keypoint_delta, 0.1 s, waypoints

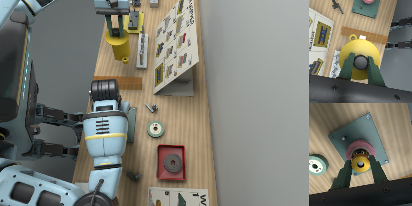R -129 681 250, 0 100 -1, -96 0 27, 37. L -130 522 527, -1 94 -35, -100 0 1, 27. Camera 777, 2 91 42, 100 -3 0

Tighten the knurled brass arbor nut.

R499500499461499502542500499 L500500500527499500474499501
